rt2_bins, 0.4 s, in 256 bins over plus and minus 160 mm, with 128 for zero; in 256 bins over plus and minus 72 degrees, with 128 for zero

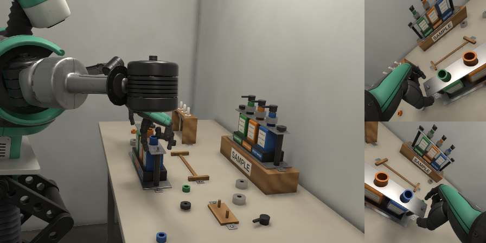R 401 -141 932, 2 -2 -100, 98 -22 3, 36, tips 14 12 124, 15 82 126, 6 44 67, -10 41 59, -22 41 53. L 463 123 931, 1 1 -100, -98 22 -1, 36, tips 14 -12 124, 15 -81 125, 7 -44 67, -10 -42 59, -22 -41 53. Base. Camera -45 -1045 1293, 48 83 -27, 87 -49 6

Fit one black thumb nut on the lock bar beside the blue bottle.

0 128 128 141 128 128 128 157 129 128 128 128 127 128 128 127 131 127 129 131 129 125 131 136 166 175 128 129 124 189 129 120 127 129 135 127 128 127 128 128 127 130 128 128 130 128 128 128
